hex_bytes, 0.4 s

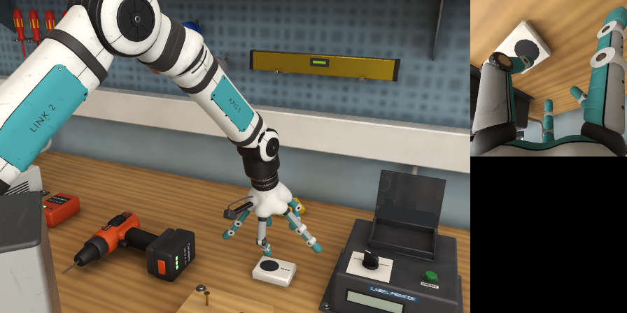R 93 556 909, 18 97 18, 38 -23 90, 86, tips 0 -51 147, 108 -35 134, 30 41 147, -30 42 147, -112 -36 130. Camera 629, 0 37 93, 100 0 0

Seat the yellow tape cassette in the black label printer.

8D6C8A8AB63086781B74B8008008007EA800816800800800800800800800800800
